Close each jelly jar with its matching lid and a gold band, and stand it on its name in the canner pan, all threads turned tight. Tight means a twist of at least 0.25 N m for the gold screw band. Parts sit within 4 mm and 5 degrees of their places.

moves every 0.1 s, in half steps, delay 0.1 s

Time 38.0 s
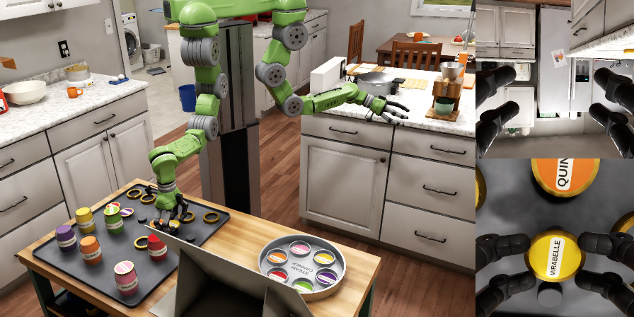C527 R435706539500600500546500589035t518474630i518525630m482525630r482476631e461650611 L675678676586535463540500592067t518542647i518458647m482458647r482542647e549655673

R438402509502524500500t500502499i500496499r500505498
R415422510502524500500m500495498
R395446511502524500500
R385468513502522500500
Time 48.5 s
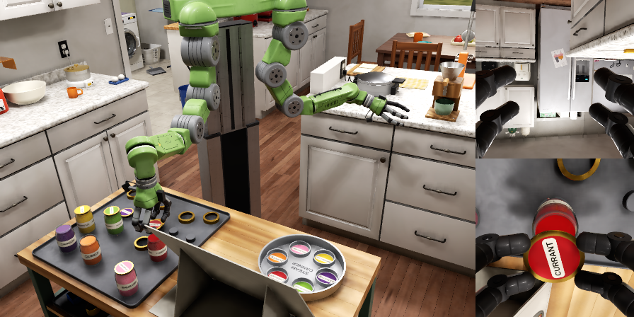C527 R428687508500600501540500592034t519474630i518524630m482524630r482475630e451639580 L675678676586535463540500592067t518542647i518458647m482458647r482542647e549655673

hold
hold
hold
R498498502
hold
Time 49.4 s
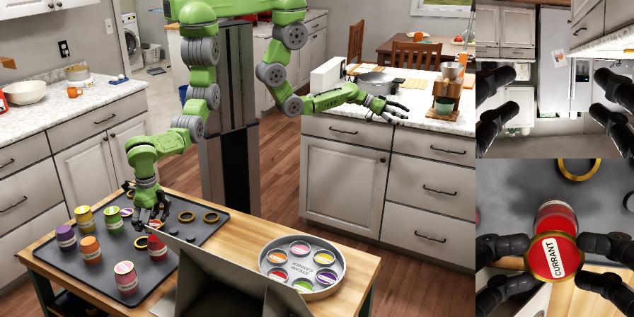C527 R428687508500600500540500592034t519474630i518524630m482524630r482475630e451640580 L675678676586535463540500592067t518542647i518458647m482458647r482542647e549655673

R498540506
R498536504
R498530502
R500520504
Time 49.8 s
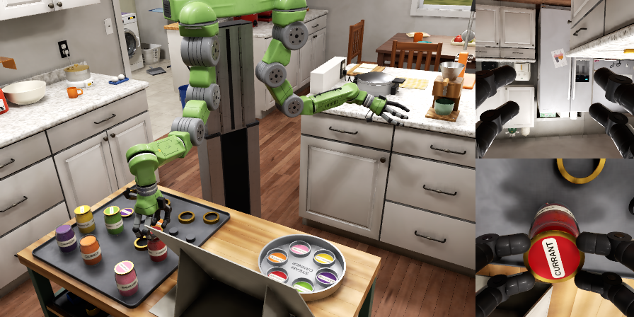C527 R428694509500600501540500592034t519474630i518524630m482524630r482475630e451642581 L675678676586535463540500592067t518542647i518458647m482458647r482542647e549655673

R500510504
R500506504
hold
hold
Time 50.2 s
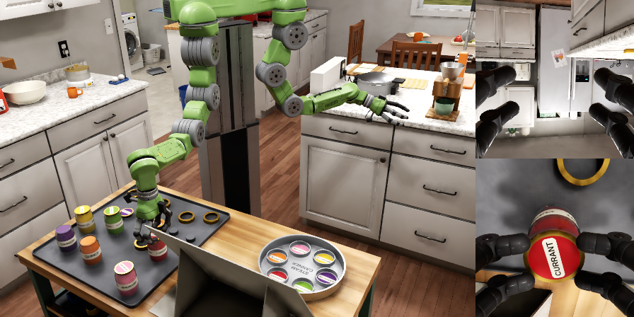C527 R427698509500600500540500592034t519474630i518524630m482524630r482475630e451644581 L675678676586535463540500592067t518542647i518458647m482458647r482542647e549655673

Rt500501499i500497499m500497499r500504499
Rt500501500i500499500m500499500r500502500
Rt500499500i500501500m500501500r500499500
Rt500498500i500502500m500502500
Rt500497500i500503500m500503500r500497500
Rt500497500i500503500m500503500r500497500
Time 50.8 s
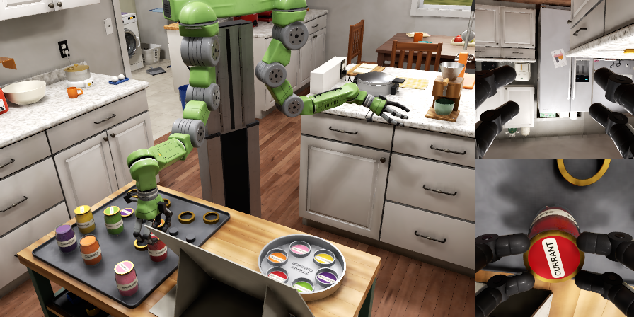C527 R427698509500600500540500592037t519473630i518526630m482525630r482474630e451644581 L675678676586535463540500592067t518542647i518458647m482458647r482542647e549655673

Rt500495500i500505500m500506500r500494501
Ri500505500m500506500r500495500
Rr500497500
Rr500499500
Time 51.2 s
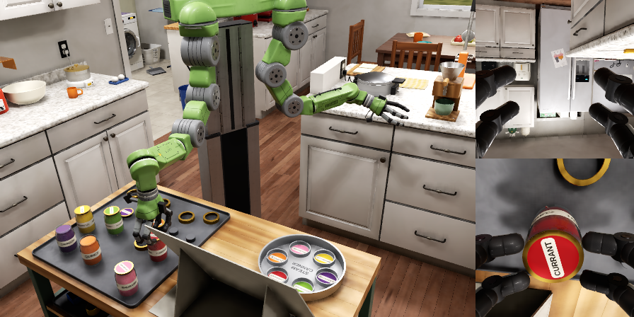C527 R427698509500600500540500592045t519468630i518530630m482530630r482469631e451644581 L675678676586535463540500592067t518542647i518458647m482458647r482542647e549655673

R500496504
R497482518
R492472538500504500500
R485476571500510500500
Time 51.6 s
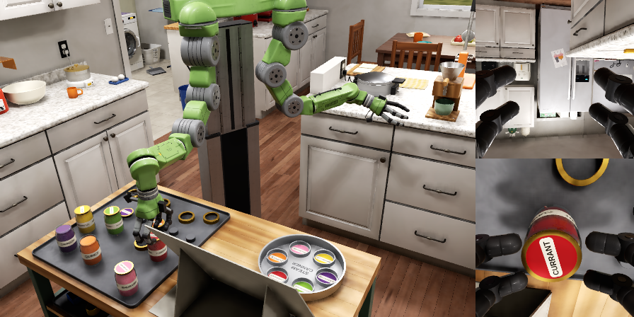C527 R427696511500600500540500592048t519467630i518532630m482532630r482468630e452644584 L675678676586535463540500592067t518542647i518458647m482458647r482542647e549655673

R479490603500516498500
R478498621500518498500
R478506623502518500500
R479526613502518500500
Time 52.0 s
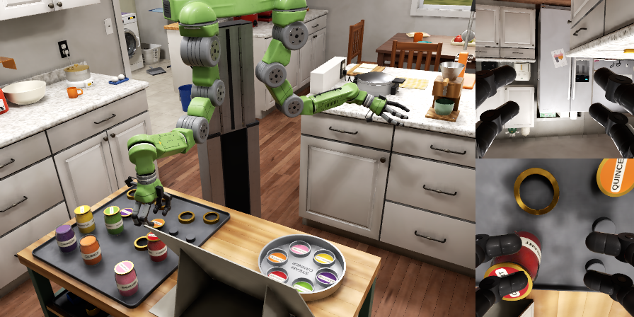C527 R423694531500600499550501587048t519467630i518532630m482532630r482468630e455648602 L675678676586535463540500592067t518542647i518458647m482458647r482542647e549655673

R479548599502516500500
R487564567504514500500
R493564532504510500500
R498542508
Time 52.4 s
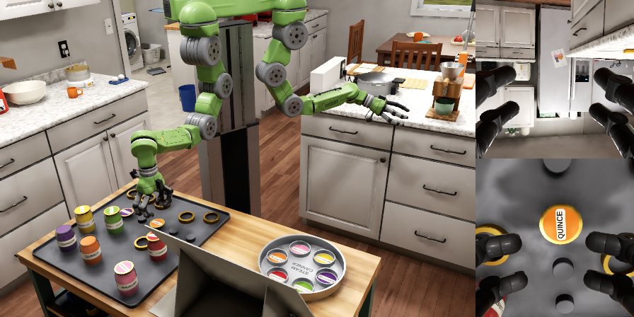C527 R420704548500600500559500581048t519467630i518532630m482532630r482468630e460653613 L675678677586535463540500592067t518542647i518458647m482458647r482542647e549655673

R500516502500502500500
hold
hold
hold
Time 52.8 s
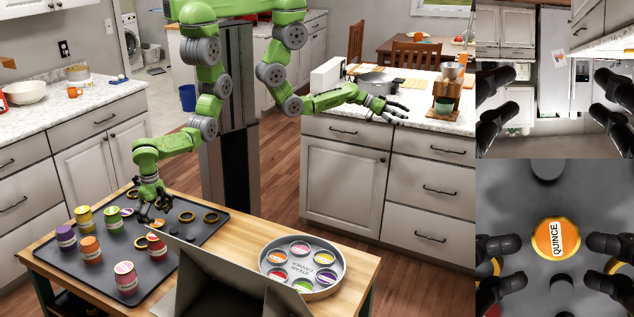C527 R420707548500600500560500580048t519467630i518532630m482532630r482468630e460654614 L675678676586535463540500592067t518542647i518458647m482458647r482542647e549655673

hold
R498512502
R498526502
R498534504
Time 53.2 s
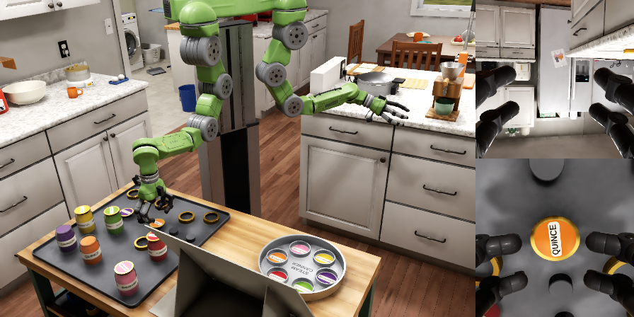C527 R420709549500600500560500580048t519467630i518532630m482532630r482468630e460654614 L675678677586535463540500592067t518542647i518458647m482458647r482542647e549655673

R498532502
R500526502
R500518502
hold
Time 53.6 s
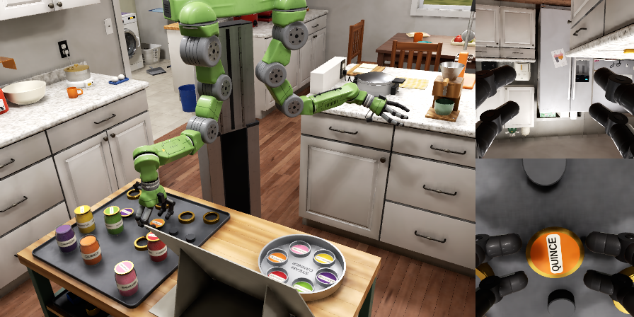C527 R420715549500600500560500580048t519467630i518532630m482532630r482468630e460656614 L675678676586535463540500592067t518542647i518458647m482458647r482542647e549655673

hold
hold
Rt500506500i500495500m500494500r500505500
Rt500511500i500490500m500490500r500510500
Rt500502500i500497499m500497499r500503499
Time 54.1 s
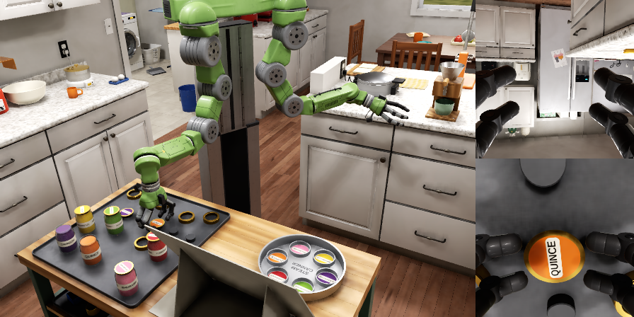C527 R420715549500600500560500580043t519470630i518530630m482530630r482470630e460656614 L675678677586535463540500592067t518542647i518458647m482458647r482542647e549655673

Rt500501500i500499500m500499500r500501500
Rt500499500i500499500m500499500r500501500
Rt500502499i500495499m500495499r500506499
Rt500503499i500494499m500494499r500507498
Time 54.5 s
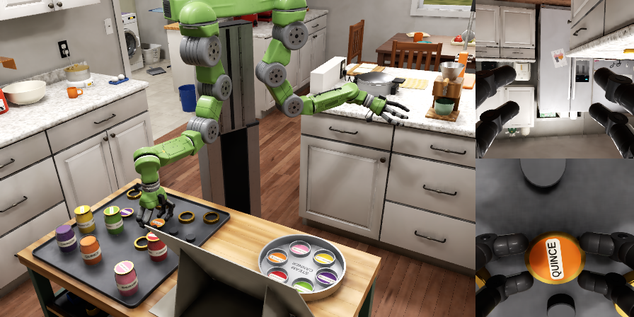C527 R420715549500600500560500580038t519473630i518527630m482527630r482473630e460656614 L675678676586535463540500592067t518542647i518458647m482458647r482542647e549655673

Rt500500501i500500501m500500501r500501500
Rt500502500i500497499m500497499r500503499
Rt500503499i500496498m500495498r500505498
R500486500
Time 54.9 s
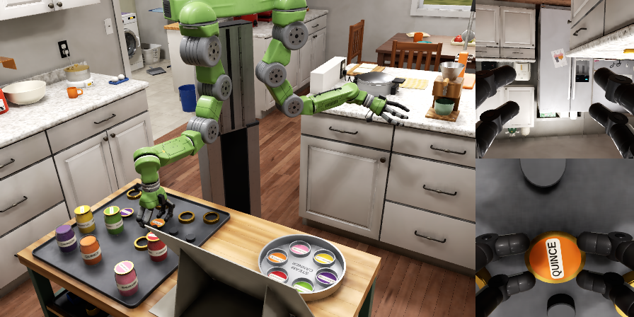C527 R420715549500600500560500580034t519474630i518525630m482526630r482475630e460656614 L675678676586535463540500592067t518542647i518458647m482458647r482542647e549655673

R500462500i500497499r500505498
R496434496500502500500m500496499
R488410489500504500500
R475400479500504500500i500496499m500495498
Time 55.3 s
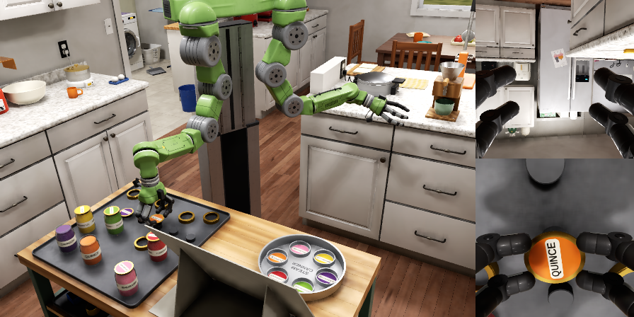C527 R420709549500600500560500580034t519475630i518525630m482526630r482475630e460654614 L675678676586535463540500592067t518542647i518458647m482458647r482542647e549655673

R460404464500504498500
R444420449502506498500
R431440435502506500500
R421462428500506500500
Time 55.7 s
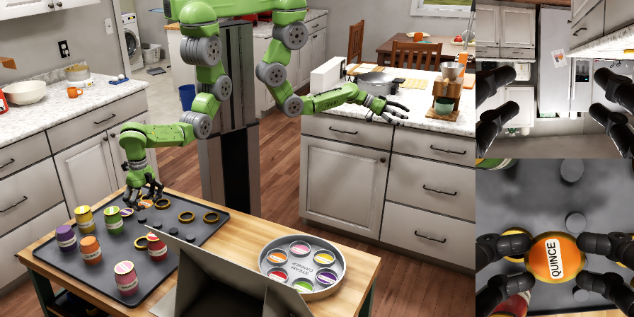C527 R411688540500600500563500577034t519475630i518525630m482526630r482475630e450644600 L675678677586535463540500592067t518542647i518458647m482458647r482542647e549655673

R417480424e436460421 Le500502500
R415492424500504502500
R415498424500506502500
R415500424498506502500
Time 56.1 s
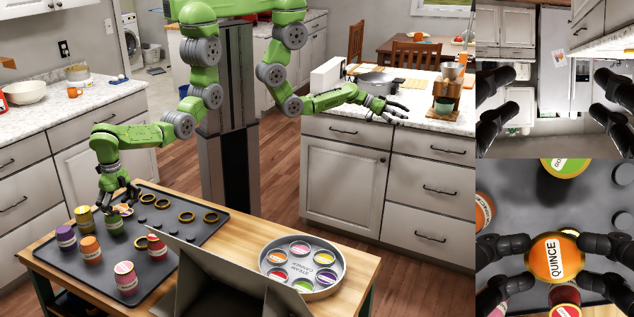C527 R394685525501600502566498575033t519475630i518524630m482526630r482475630e436636583 L675678676586534463540500592067t518542647i518458647m482458647r482542647e549656673

R415500424496506502500
R427504435
R448510452
R469512473496502504500
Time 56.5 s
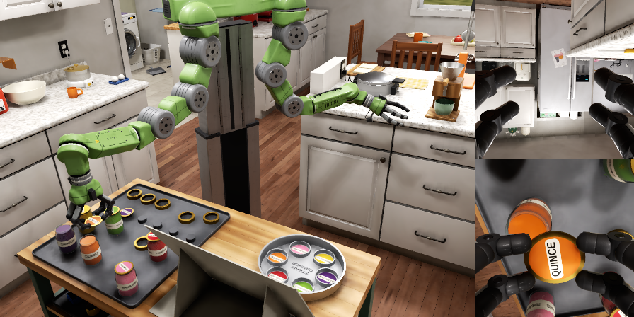C527 R378686510501600502568498573033t519475630i518524630m482525630r482475630e424626569 L674678676586534463540500592067t518542647i518458647m482458647r482542647e549656673

R486506489
R498502500
hold
hold
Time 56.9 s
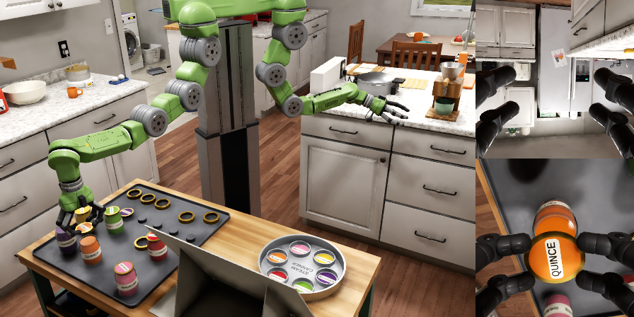C527 R375687508500600500569500572033t519475630i518524630m482525630r482475630e423625568 L675678676586535463540500592067t518542647i518458647m482458647r482542647e549656673

hold
R498516502
R498532502
R500540504
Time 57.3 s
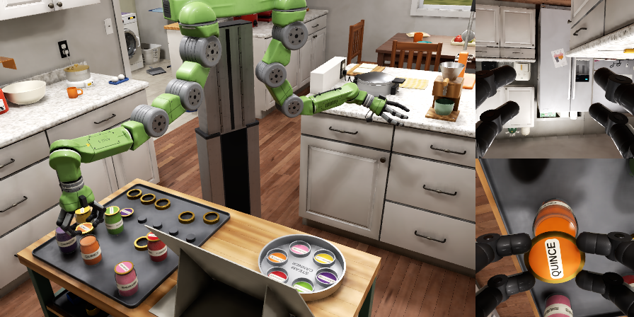C527 R375689508500600500569500573033t519475630i518524630m482525630r482475630e423626568 L675678676586534463540500592067t518542647i518458647m482458647r482542647e549656673

R502536504
R502528504
R502518502
R500510502
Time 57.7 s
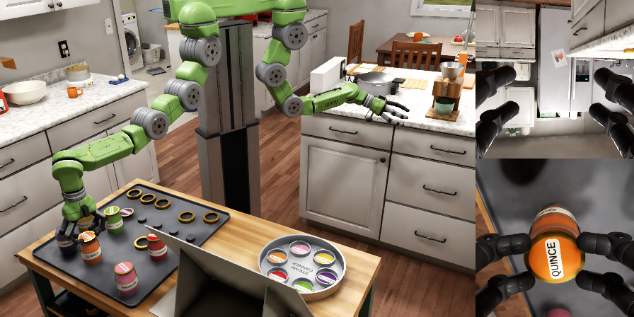C527 R375696508500600500569500572033t519475630i518524630m482525630r482475630e423628568 L675678676586534463540500592067t518542647i518458647m482458647r482542647e549656673

R500504502
R500502504
hold
hold
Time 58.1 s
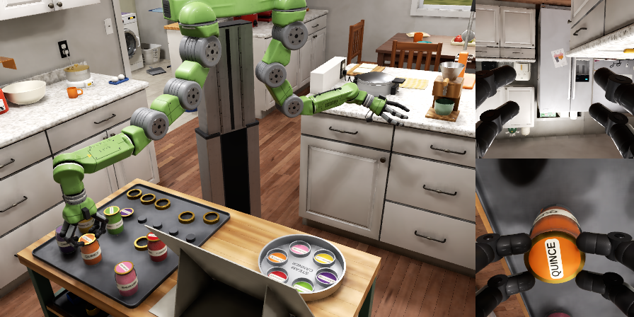C527 R375698508500600500569500573033t519475630i518524630m482525630r482475630e423628568 L675678676586534463540500592067t518542647i518458647m482458647r482542647e549656673

hold
hold
R502498504
hold
R502498504
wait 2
Rt500501499i500498499m500498499r500503499
Rt500501500i500499500m500499500r500501500
Rt500499500i500501500m500501500r500499500
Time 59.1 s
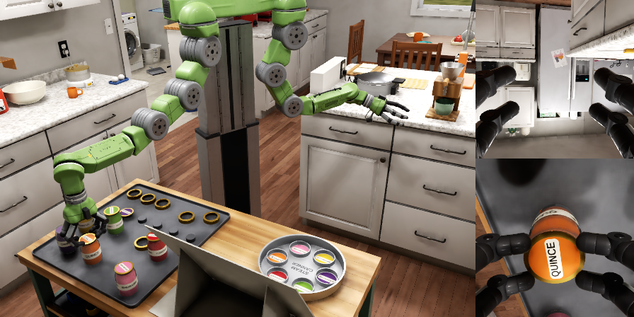C527 R375698508500600500569500572034t519475630i518524630m482525630r482474630e423628568 L675678676586535463540500592067t518542647i518458647m482458647r482542647e549656673

Rt500498500i500502500m500502500r500498500
Rt500497500i500503500m500503500r500497500
Rt500496500i500504500m500504500r500496500
Rt500495500i500506500m500507501r500496500
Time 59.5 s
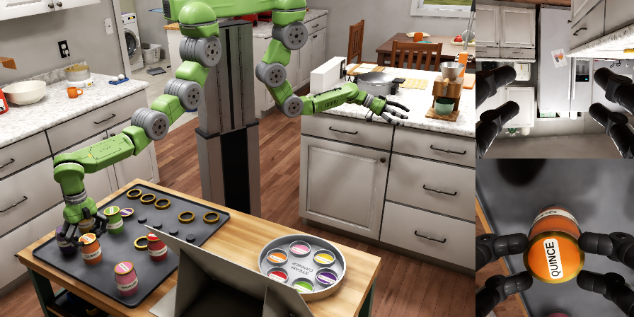C527 R375698508500600500569500572039t519472630i518527630m482527630r482472630e423628568 L675678676586534463540500592067t518542647i518458647m482458647r482542647e549656673

hold
Ri500503500m500503500r500498500
Ri500502501m500501500
R502486510500502500500i500501501
R505466520500504500500
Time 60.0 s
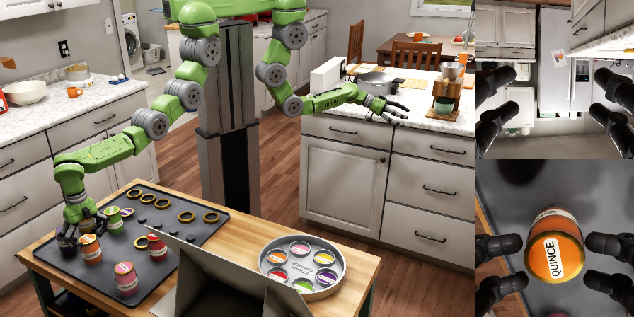C527 R375698508500600500569500573048t519468630i518531630m482532630r482469630e423628568 L675678676586534463540500592067t518542647i518458647m482458647r482542647e549656673

R510460548500508500500
R518470585500512500500
R525486613500516498500
R526494623502518498500
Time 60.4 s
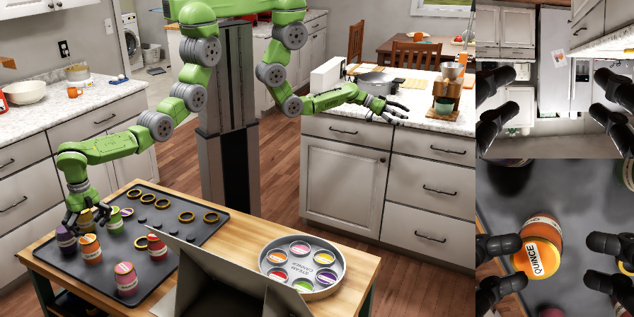C527 R378691520499600499574501568048t519468630i518532631m482532630r482468630e429637581 L675678676586535463540500592067t518542647i518458647m482458647r482542647e549656673

R526498623502518498500
R526500621502518498500
R524502621502518498500
R524506621504518498500
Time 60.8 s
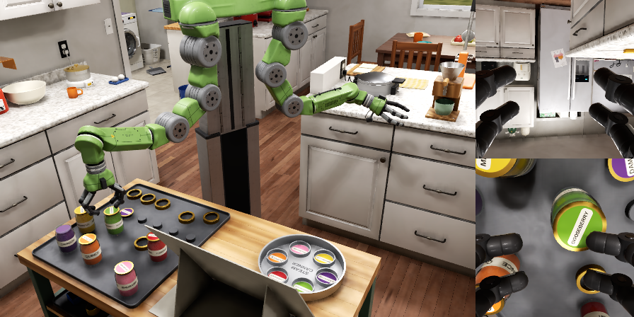C527 R383691544499600499582502558048t519468630i518532631m482532630r482468630e440645599 L675678677586535463540500592067t518542647i518458647m482458647r482542647e549656673

R523524613504518498500
R522552597502520498500
R515572571502516498500
R508574538502512498500
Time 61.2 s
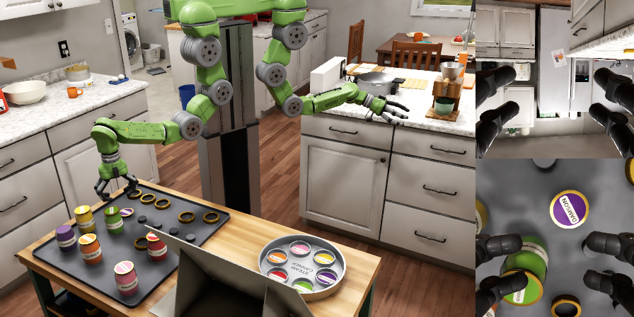C527 R388698566499600499589501546048t519468630i518532631m482532630r482468630e450651611 L675678677586535463540500592067t518542647i518458647m482458647r482542647e549656673

R501556512
R500528502502504500500
hold
hold
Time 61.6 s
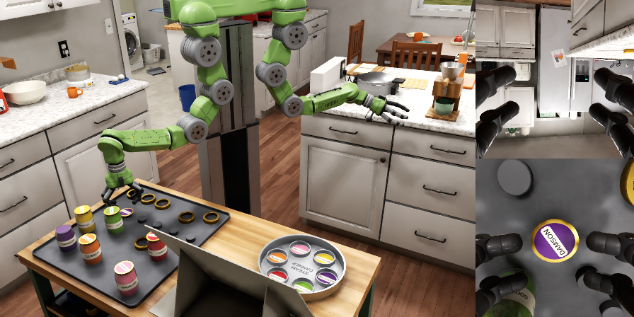C527 R388707569500600500591500542048t519468630i518532631m482532630r482468630e451653612 L675678676586534463540500592067t518542647i518458647m482458647r482542647e549656673

hold
hold
R500500500
R498500498
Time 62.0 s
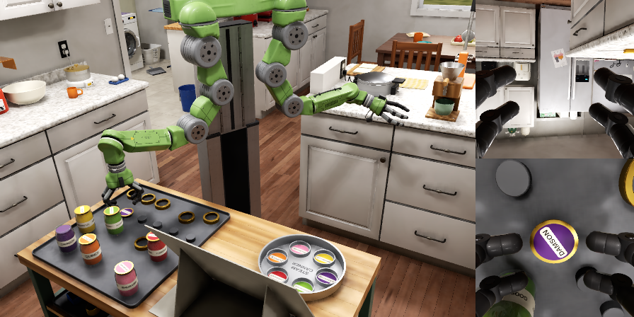C527 R388707569500600500591500542048t519468630i518532631m482532630r482468630e451653612 L675678677586535463540500592067t518542647i518458647m482458647r482542647e549656673

hold
hold
hold
R502514500
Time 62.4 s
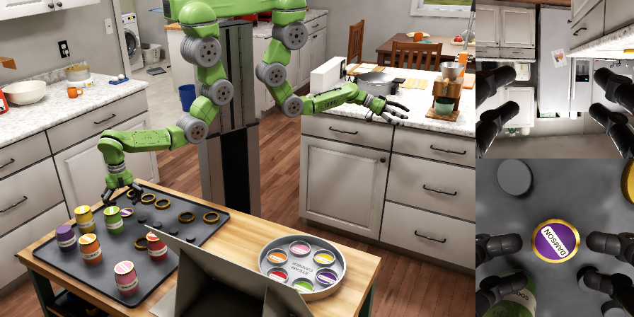C527 R388707568500600500591500542048t519468630i518532631m482532630r482468630e451653612 L675678676586534463540500592067t518542647i518458647m482458647r482542647e549656673

R502528498
R502534498
R500532500
R500526500
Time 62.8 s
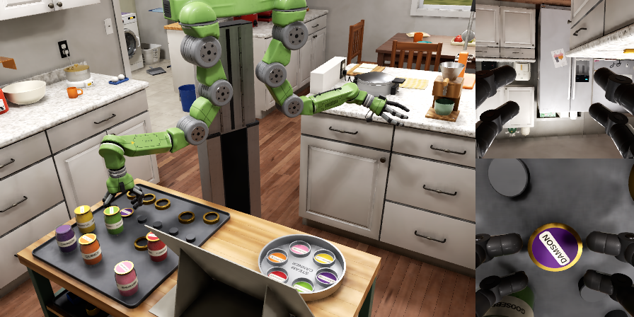C527 R388713568500600501591500542048t519468630i518532631m482532630r482468630e451655612 L675678677586535463540500592067t518542647i518458647m482458647r482542647e549656673

R500518500
hold
hold
R500498502
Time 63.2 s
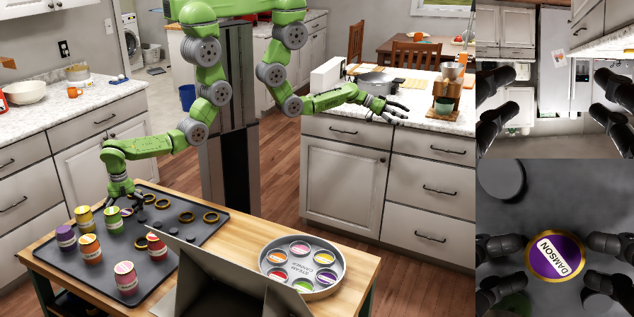C527 R388716568500600500591500542048t519468630i518532631m482532630r482468630e451655612 L675678677586534463540500592067t518542647i518458647m482458647r482542647e549656673

hold
Rt500502500i500497500m500497500r500503500
Rt500508500i500491500m500491500r500505500
Rt500510500i500493500m500490500
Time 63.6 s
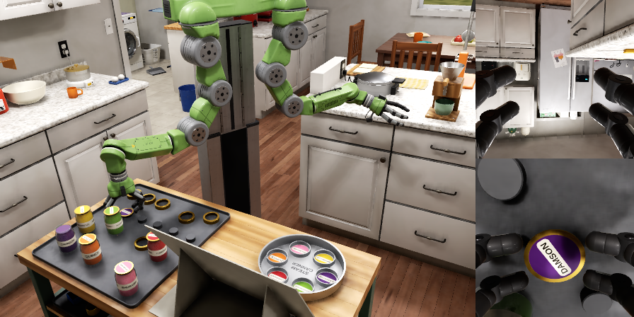C527 R388715568500600500591500542046t519469630i518531631m482531630r482470630e451655612 L675678677586535463540500592067t518542647i518458647m482458647r482542647e549656673

Rt500506500i500495500m500495500r500505500
Rt500498500i500499500m500501500r500505500
hold
Rt500500499i500496498m500496498r500502499
